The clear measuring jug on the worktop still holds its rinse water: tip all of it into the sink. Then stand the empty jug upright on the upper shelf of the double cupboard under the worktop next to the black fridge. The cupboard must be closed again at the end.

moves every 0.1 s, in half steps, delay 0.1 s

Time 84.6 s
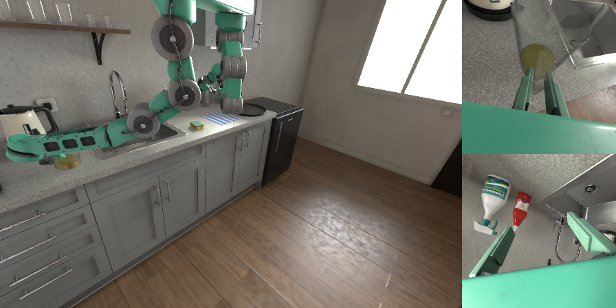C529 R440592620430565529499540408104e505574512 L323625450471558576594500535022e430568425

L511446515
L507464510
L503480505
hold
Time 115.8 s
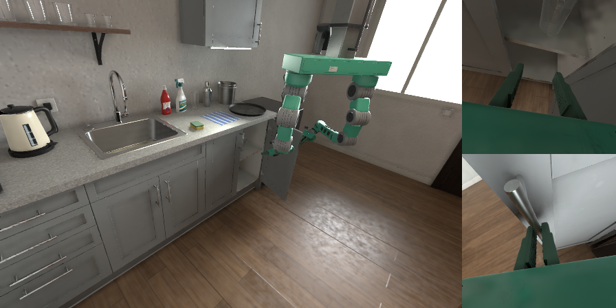C529 R654692654427557462453500588012e708641586 L585716652443557560572500569056e587635540

L503498496
hold
L494498507
hold
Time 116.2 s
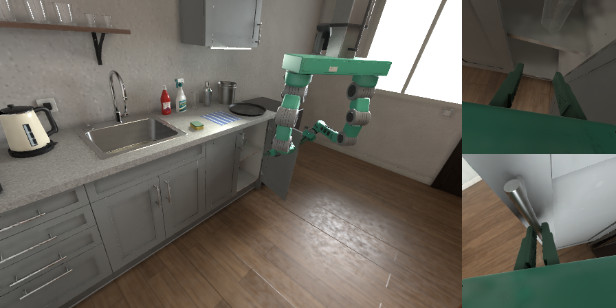C529 R654692654427557462453500588012e708641586 L586716650443558559572500570056e585635539

L494498505500500500540
L494494496500498500540
R488502512 L494490483500494500540
R478502506501506497500 L489482463501490502540
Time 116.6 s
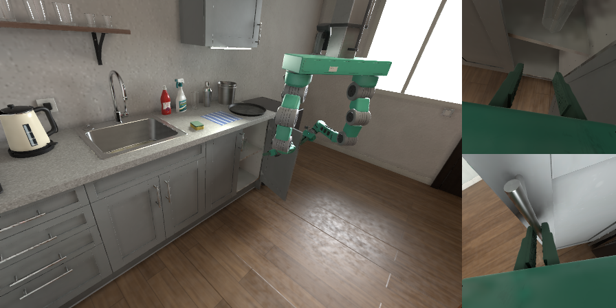C529 R654692654427557462453500588012e708641586 L586716649443558558571500570056e585634539

R463502497501512497500 L481476445501486502540
R438502485500518500500 L463472431500482500540
R417502475500524500500 L446472428500480500533
R401502474500526500500 L429474434501478502500
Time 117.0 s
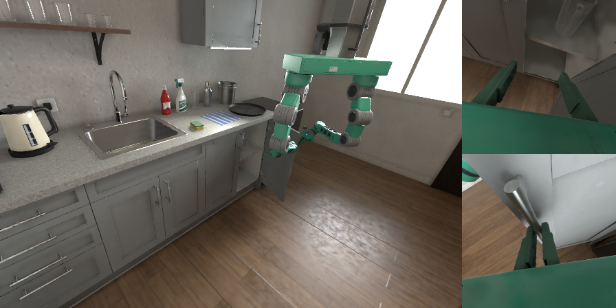C529 R646692649425558468461500592012e710641580 L583711635437558551563500578084e579631533

R396502476500528500500e520494477 L417476437501478502500e489482439
R394500482500528500500e523494489 L412476440501478502500e499486428
R393500489500528500500e546496498 L412476440501478502500
R391500494501528502500 L414476441501476502500
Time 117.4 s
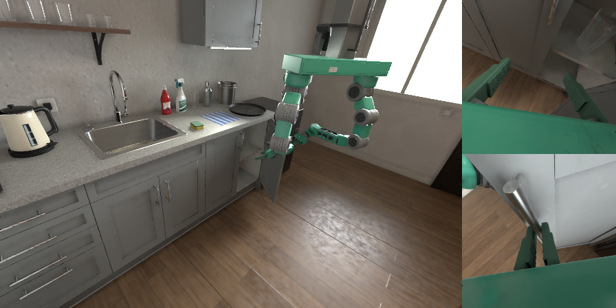C529 R626693641421558482478500598012e718638571 L566706620429558541550500586104e577627520

R392500500499526503500 L415476438501476502500
R393500507500526500500 L415476438501478502500
R393502513500526500500 L415478438501478502500
R399502519501526502500 L422478442503478501500
